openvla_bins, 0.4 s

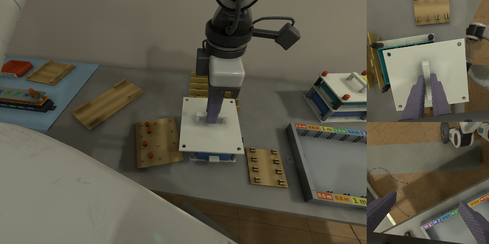R 497 212 185, 0 62 78, -69 -56 45, 128. L 67 -17 407, 0 62 79, -6 79 -62, 12. Base. Head 29 52. Camera 495, 0 -62 -78

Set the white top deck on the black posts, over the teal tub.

128 128 128 128 128 128 255 145 106 152 128 128 128 0 128 128 128 128 128
